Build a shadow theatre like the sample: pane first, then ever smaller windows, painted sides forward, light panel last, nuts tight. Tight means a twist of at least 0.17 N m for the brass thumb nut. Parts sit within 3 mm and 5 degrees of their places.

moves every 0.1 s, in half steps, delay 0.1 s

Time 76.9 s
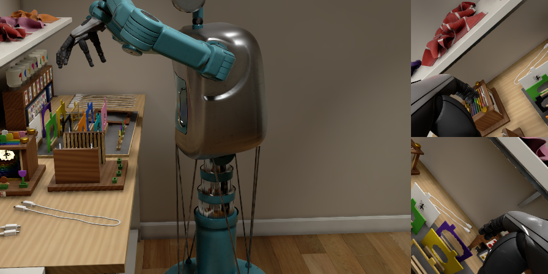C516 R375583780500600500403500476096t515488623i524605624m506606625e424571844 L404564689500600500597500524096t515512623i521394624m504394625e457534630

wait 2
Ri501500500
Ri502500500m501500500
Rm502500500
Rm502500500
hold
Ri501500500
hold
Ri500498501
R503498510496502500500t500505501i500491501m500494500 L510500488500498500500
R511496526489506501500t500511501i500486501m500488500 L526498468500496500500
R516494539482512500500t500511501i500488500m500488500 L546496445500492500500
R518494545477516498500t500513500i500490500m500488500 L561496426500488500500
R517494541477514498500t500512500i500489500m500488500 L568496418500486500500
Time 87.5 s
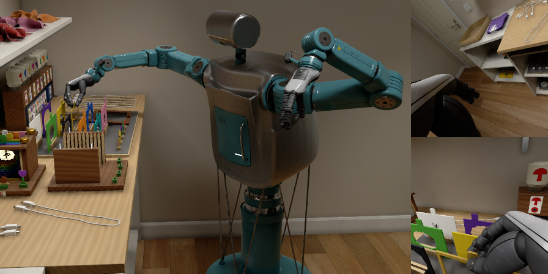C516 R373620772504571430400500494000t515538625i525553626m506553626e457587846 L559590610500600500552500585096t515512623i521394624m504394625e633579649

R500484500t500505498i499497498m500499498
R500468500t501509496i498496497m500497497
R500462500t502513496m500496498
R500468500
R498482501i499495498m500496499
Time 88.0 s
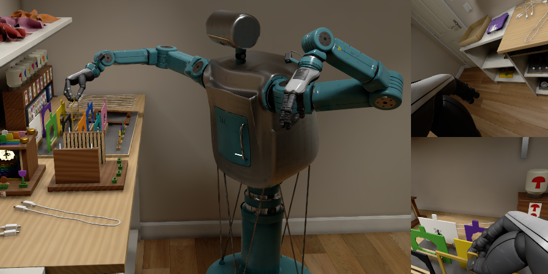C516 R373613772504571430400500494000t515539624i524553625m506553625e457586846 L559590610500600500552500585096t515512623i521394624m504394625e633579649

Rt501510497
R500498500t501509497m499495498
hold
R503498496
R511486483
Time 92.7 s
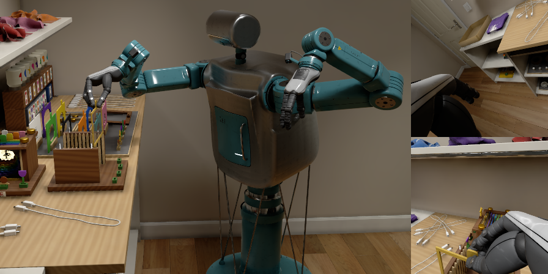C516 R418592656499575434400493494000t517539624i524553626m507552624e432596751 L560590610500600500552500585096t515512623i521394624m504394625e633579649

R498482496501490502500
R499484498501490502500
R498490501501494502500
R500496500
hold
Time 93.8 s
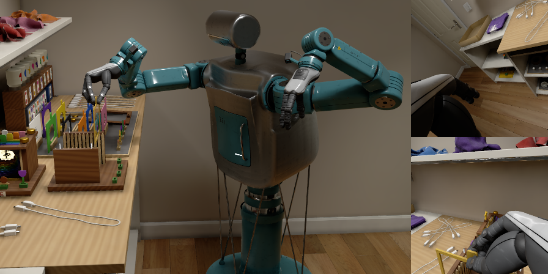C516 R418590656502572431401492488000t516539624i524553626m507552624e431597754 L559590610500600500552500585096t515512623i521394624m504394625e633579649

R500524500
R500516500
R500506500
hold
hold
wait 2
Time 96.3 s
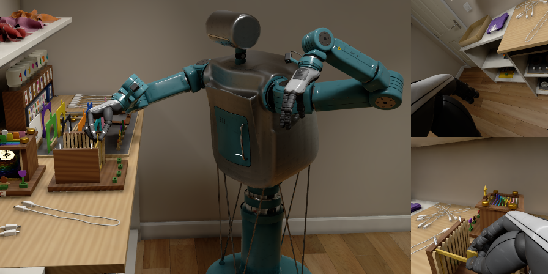C516 R418618656502572431401492489001t516537625i524554626m507553624e432613759 L559590610500600500552500585096t515512623i521394624m504394625e633579649

Rt500498500i500503500m500503500
Rt500495500i500507500m500506500
Rt499496500
Rt499498500i499504500m500504501
hold
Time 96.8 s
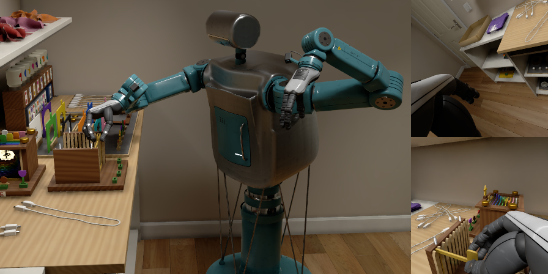C516 R418618656502572431401492489013t515533625i524561626m507560625e432613759 L559590610500600500552500585096t515512623i521394624m504394625e633579649

hold
Ri500499500
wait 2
R500484500
R499466503t500499500i500501500m499502500
R498454505
R490452512
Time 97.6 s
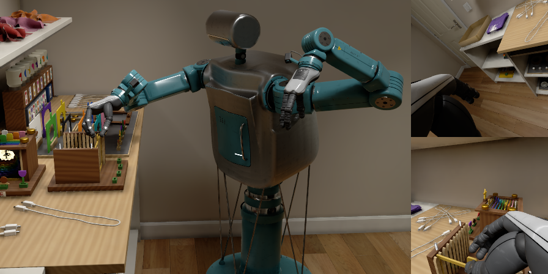C516 R417612656502572431401492489014t515532625i524561626m506561625e432610758 L559590610500600500552500585096t515512623i521394624m504394625e633579649

R470460538e483476529
R449474567501502497500e476486559
R438486581500502496500e477498577
R436500585500502496500e483504581
R436506585500502496500e489506584
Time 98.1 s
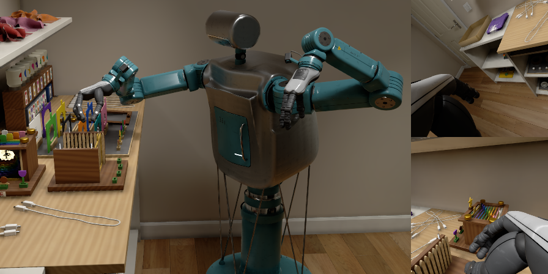C516 R405606673502572431401495491014t515532625i524561626m506562625e427608774 L559590610500600500552500585096t515512623i521394624m504394625e633579649

R436504585497502495500e493506582
R436506585499504494500e498504580
R436508585e502500578
R437508584501502497500
R437510584498502496500
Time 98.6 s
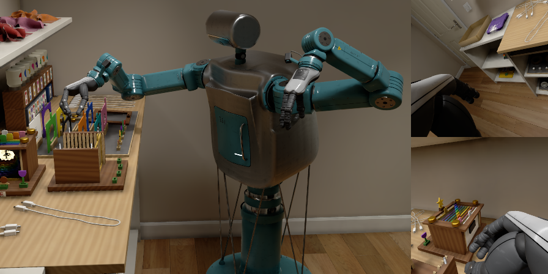C516 R389608696504571430400498493014t515532625i524561626m506562625e427608795 L560590610500600500552500585096t515512623i521394624m504394625e633579649

R441510578498502496500
R448510569
R461508551
R474508533
R488504515
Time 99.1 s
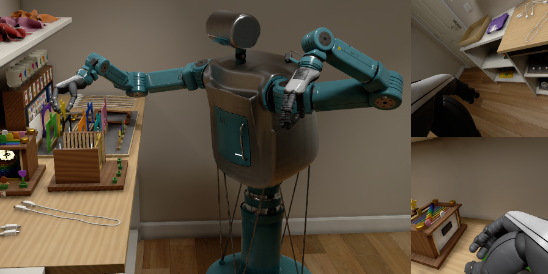C516 R377610713504571429400500494014t515532625i524561626m506562625e430609807 L559590610500600500552500585096t515512623i521394624m504394625e633579649

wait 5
R502500499
hold
hold
hold
R500522500
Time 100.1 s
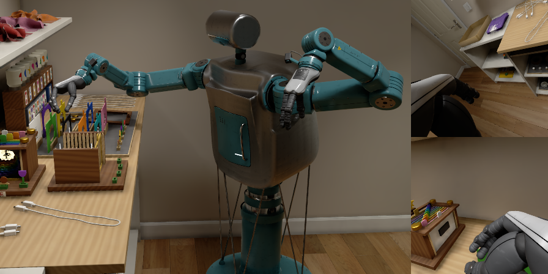C516 R377610713504571429400500494014t515532625i524561626m506562625e430609807 L559590610500600500552500585096t515512623i521394624m504394625e633579649

R500540500
R500546500
R498540501
R501524502
hold
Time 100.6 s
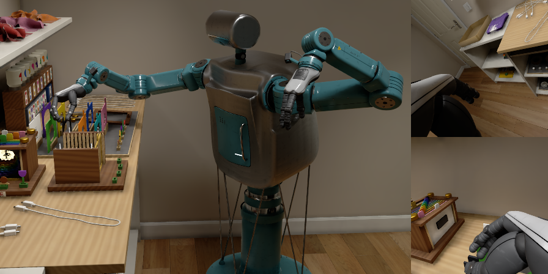C516 R377620713504571429400500494014t515532625i524561626m506562625e432612809 L559590610500600500552500585096t515512623i521394624m504394625e633579649

R500500500
Rt500504500i500496500m500498500
Rt500506500i500493500m500495500
hold
Rt500505500i500493499m500495500
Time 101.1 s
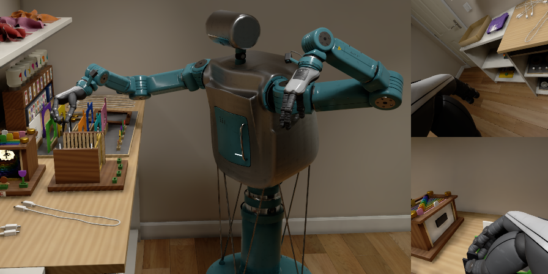C516 R377620713504571429400500494005t515537625i524556626m506558625e432612809 L559590610500600500552500585096t515512623i521394624m504394625e633579649

Rt500505500i500494499m500495500
Ri500497500m500495500
Rt500500499i500499500m500495500
Rt500508497i498495498m500498498
Rt501515495i498492497m500496497
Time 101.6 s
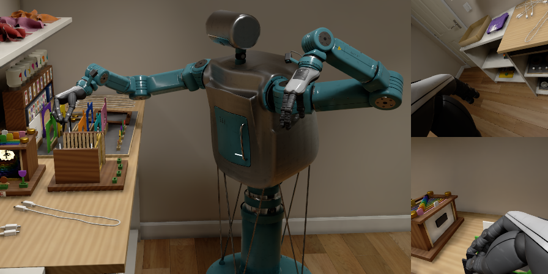C516 R377620713504571429400500494000t515538625i524552626m506553626e432612809 L559590610500600500552500585096t515512623i521394624m504394625e633579649

Rt502521492i498491496m500495496
R500498500t502519493i498491496
R500482500m499494497e495486498
R500468500i497490496
R500462500
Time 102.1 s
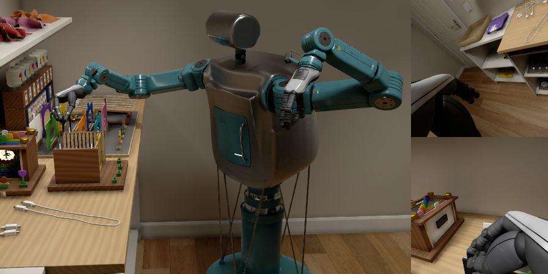C516 R377615713504571429400500494000t515540624i525553626m506553625e431610809 L559590610500600500552500585096t515512623i521394624m504394625e633579649

R500468500
R500480500
hold
hold
hold
R508486485
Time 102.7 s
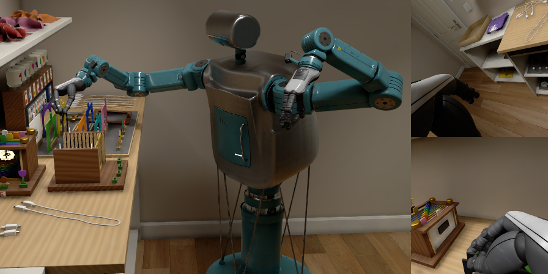C516 R377612713504571429400500494000t515540624i525552626m506554625e430609808 L559590610500600500552500585096t515512623i521394624m504394625e633579649

R518470469
R528452450502502499500
R533438438
R538434429
R542436429502502499500
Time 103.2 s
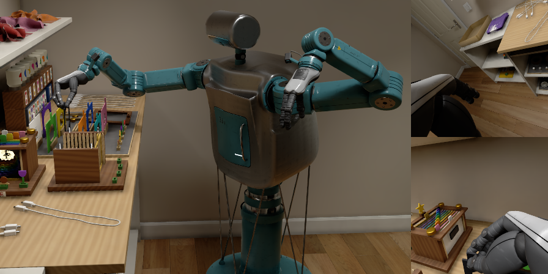C516 R383601701504571430400500495000t515540624i525552626m506554625e426604794 L559590610500600500552500585096t515512623i521394624m504394625e633579649

R548440428e493460425
R553446428500502500500e498458427
R556456424500502500500e504464424
R556466422500502500500e508468419
R554472416500502500500e515468416
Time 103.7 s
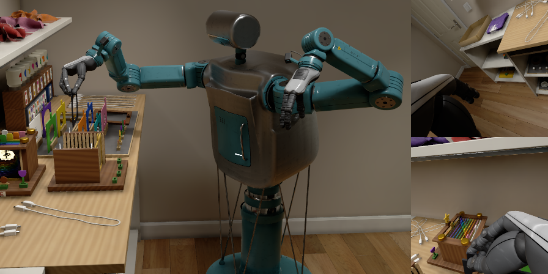C516 R396587681503572430400501497000t515540624i525552626m506554625e426594773 L559590610500600500552500585096t515512623i521394624m504394625e633579649

R551476411500502500500e522468412
R548476410500502500500e529464411
R546480409502502499500
R546482409500502500500
R546486411500502500500
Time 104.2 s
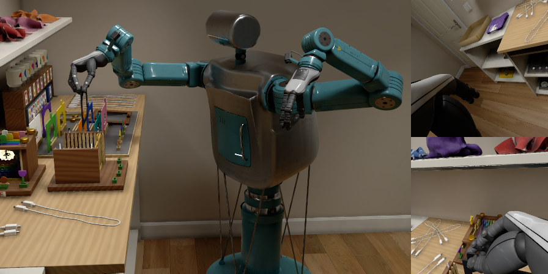C516 R408580657502573431400502499000t515540624i525552626m506554625e434585749 L559590610500600500552500585096t515512623i521394624m504394625e633579649

R539504424500502500500
R529524442
R516532469
R503530489
R500518500
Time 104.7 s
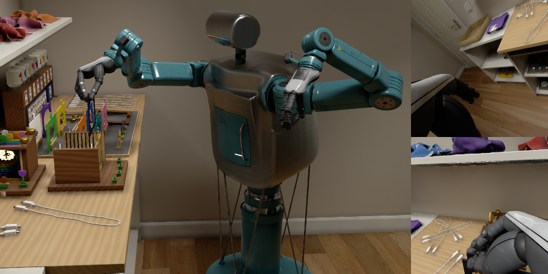C516 R416584641502572431400502500000t515540624i525552626m506554625e440586739 L559590610500600500552500585096t515512623i521394624m504394625e633579649

hold
hold
R500500500
R500504500
R502516499502502499500e498504505
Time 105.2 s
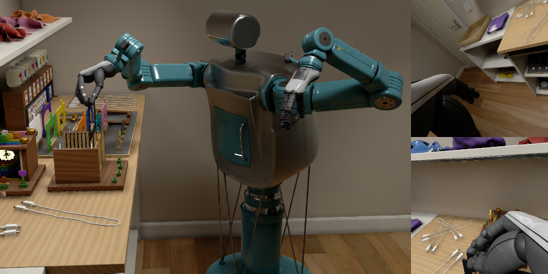C516 R416586642501572431400502500000t515540624i525552626m506554625e440586739 L559590610500600500552500585096t515512623i521394624m504394625e633579649

R503530501e496510505
R503534501
R500530500
R500516500
Rt503518493i496490495
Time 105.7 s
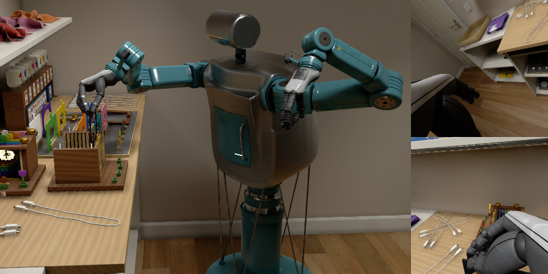C516 R416593642501573431400502501000t515540624i525552626m506554625e439590740 L559590610500600500552500585096t515512623i521394624m504394625e633579649

hold
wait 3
R498498501
hold
hold
hold
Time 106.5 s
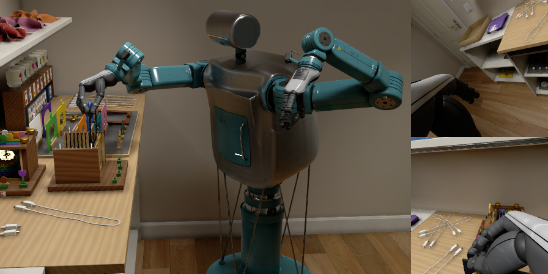C516 R416593642501573431400502501000t515540624i523552625m506554625e439590740 L559590610500600500552500585096t515512623i521394624m504394625e633579649

R499512498501500502500
R499528498503500501500
R499546498
R500558500
R501566502
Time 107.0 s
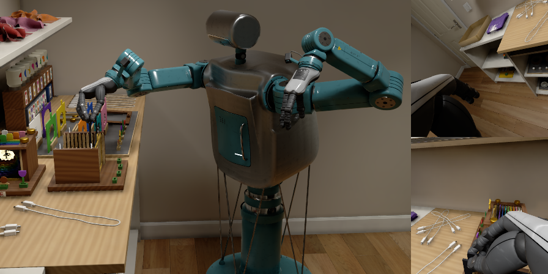C516 R416602641501574432400502501000t515540624i523552625m506554625e438595741 L559590610500600500552500585096t515512623i521394624m504394625e633579649

R500568500i498490496m500493496e495536512
R500560500e496528509
R500548500
R502532499
R500522500t503513495i499492497m500495497
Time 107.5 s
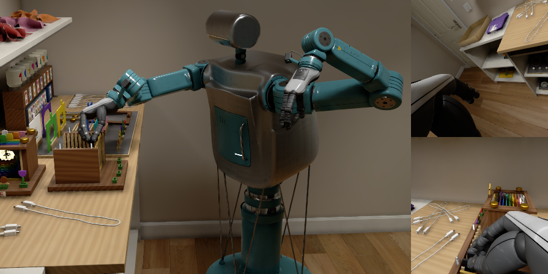C516 R416616641501574432400502501000t515540624i523552625m506554625e438603744 L559590610500600500552500585096t515512623i521394624m504394625e633579649

Rt501504499i500497499m500498499
R500504500t500499500i500501500m500501500
Rt499499500
Rt500498500i499502500m500502500
Rt500497500i500502500m500502500
Rt500493500i500507500m500505500
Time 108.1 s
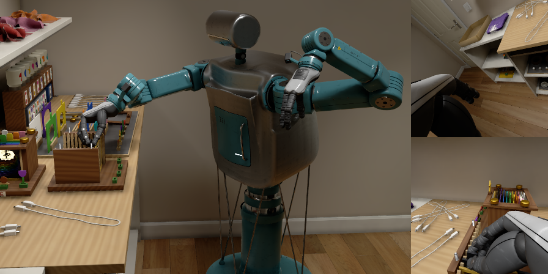C516 R416617641501574432400502501001t515539624i524555626m507556625e438604744 L559590610500600500552500585096t515512623i521394624m504394625e633579649

Rt499492500i500505500
Rt499491501
hold
Rt498492501
Rt498491501
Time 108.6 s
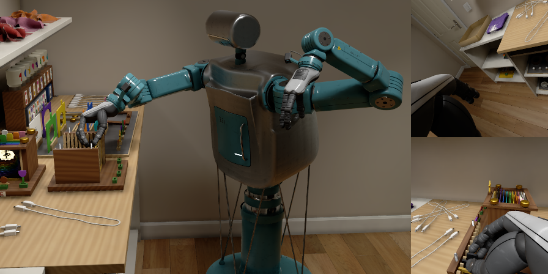C516 R416617642501574432400502501009t516536623i524560626m507561625e437604744 L559590610500600500552500585096t515512623i521394624m504394625e633579649

Rt498491502
Rt497491502
Rt499499501
Rt500504500
Rt501505499
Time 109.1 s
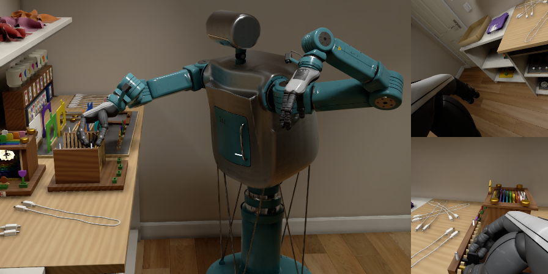C516 R416617641501574432400502501017t514528625i524560626m507561625e438604744 L559590610500600500552500585096t515512623i521394624m504394625e633579649

hold
hold
R500482500t500501500
R499464503t500499500i500502500m500501500
R496450509
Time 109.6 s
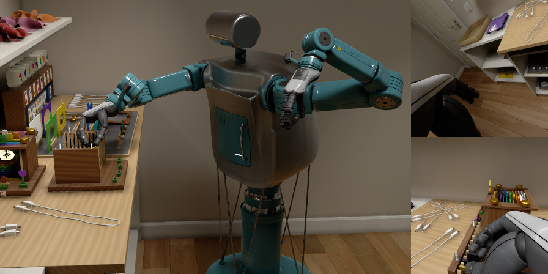C516 R416615641501574432400502501013t515532624i524560626m507561625e438602743 L559590610500600500552500585096t515512623i521394624m504394625e633579649

R488448520
R469458550e474482541
R451474579e459496573
R440490594498498501500e457510587
R438500595e463516593
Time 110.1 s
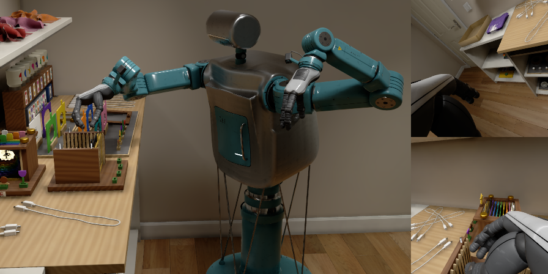C516 R407604657501573432400501500015t515531624i524562626m507562625e430600757 L559590610500600500552500585096t515512623i521394624m504394625e633579649

R441502595
R441504595500498500500
R439506596
R439506596500498500500e491508592
R441504595e496504592
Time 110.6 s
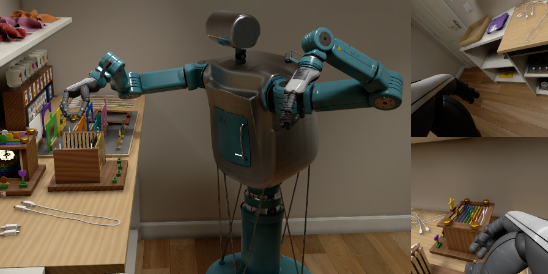C516 R393605681501573432400501499016t515531624i524562626m507562625e426604782 L559590610500600500552500585096t515512623i521394624m504394625e633579649

R441504595497498499500e502502591
R439506596
R439504596500498500500
R441504595500498500500
R441504595498498501500
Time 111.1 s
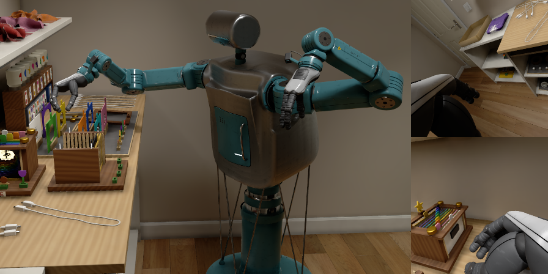C516 R378606707503572431400501497016t515531624i524562626m507562625e428604803 L559590610500600500552500585096t515512623i521394624m504394625e633579649

R439504596
R439504596500498500500
R440506594500498500500
R440504594
R439504596498500501500e511488530
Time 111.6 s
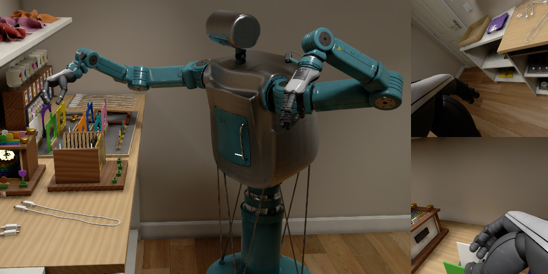C516 R362608733504571430400501495016t515531624i524562626m507562625e433603816 L559590610500600500552500585096t515512623i521394624m504394625e633579649

R441506595
R446506591500498500500
R450508582
R463508559
R477508539
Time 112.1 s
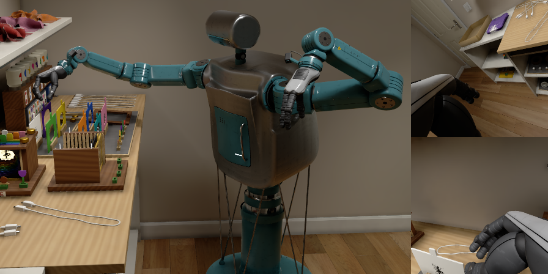C516 R348609758505571429400501494016t515531624i524562626m507562625e433601818 L559590610500600500552500585096t515512623i521394624m504394625e633579649

R489504519
hold
hold
hold
hold
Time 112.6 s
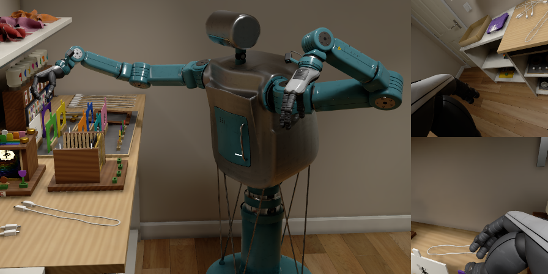C516 R347610760505571430400501494016t515531624i524562626m507562625e433601818 L559590610500600500552500585096t515512623i521394624m504394625e633579649

R500520500
R500540500
R500546500
R501538502
R501524502
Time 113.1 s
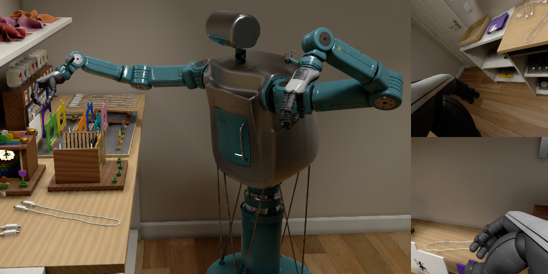C516 R347617760505571430400501494016t515531624i524562626m507562625e435605819 L559590610500600500552500585096t515512623i521394624m504394625e633579649

hold
hold
Rt500502500i500496500m500497500
Rt500505500i500494500m500495500
Ri500494500
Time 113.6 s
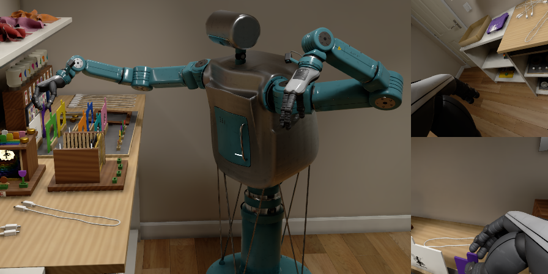C516 R347619760505571430400501494011t515533624i524559626m507559625e435605820 L559590610500600500552500585096t515512623i521394624m504394625e633579649

Rt500504500i500494499m500495500
Rt500504500i500494499m500495500
Rt500504500i500495500m500495500
Rt500504500m500495500
Rt500504499i499499499m499499499
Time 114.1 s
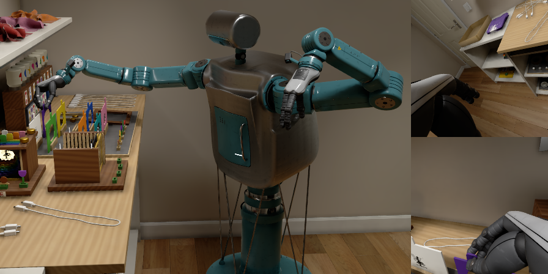C516 R347619760505571430400501494000t515537625i524552626m507553626e435605820 L559590610500600500552500585096t515512623i521394624m504394625e633579649

Rt501509496i498496497m499497497
Rt502514494i498495497m499495496
R500498500
R500484500i499493498m500494498
R500468500t501512496
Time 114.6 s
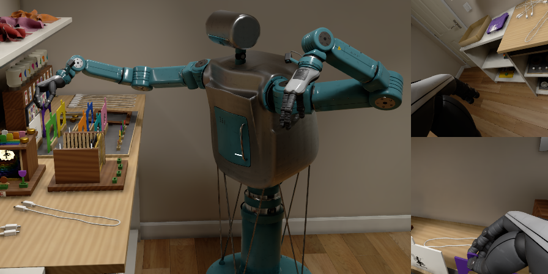C516 R347617760505571430400501494000t515539623i524552625m506553625e435605819 L559590610500600500552500585096t515512623i521394624m504394625e633579649

R500464500
R500468500m499494497
R500480500
hold
hold
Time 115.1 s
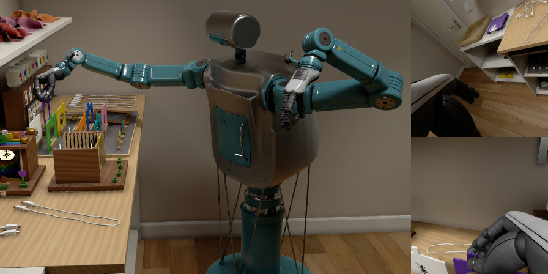C516 R347612760505571430400501494000t515539624i524552625m506552625e434602818 L559590610500600500552500585096t515512623i521394624m504394625e633579649

hold
hold
R507480487
R516458474
R524434459e496476493
R533420450
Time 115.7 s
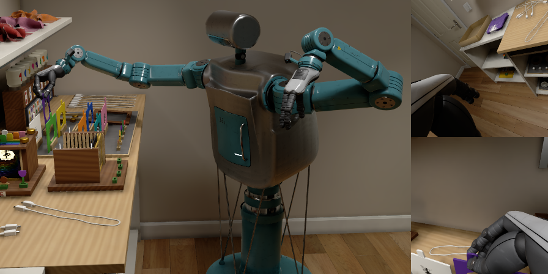C516 R349606757505571430400501494000t515539624i524552625m506552625e433599817 L559590610500600500552500585096t515512623i521394624m504394625e633579649

R541414443499502503500
R548422440
R556438433
R564454427500500500500
R564472418
